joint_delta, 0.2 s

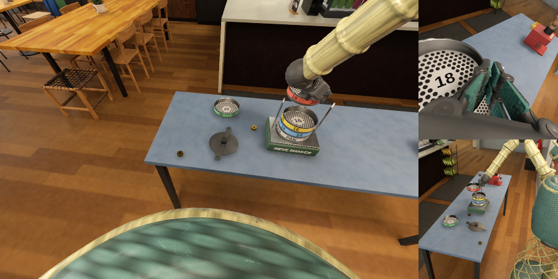R joints 144 8 14 114 81 57 139, 779 -307 282, 47 -65 -59, -81 -59 0, 4. Torso joints 657. Base. Camera 125 15 701, 62 13 -77, 21 -98 0

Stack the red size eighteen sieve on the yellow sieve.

R513517486564420480550496 B500500500
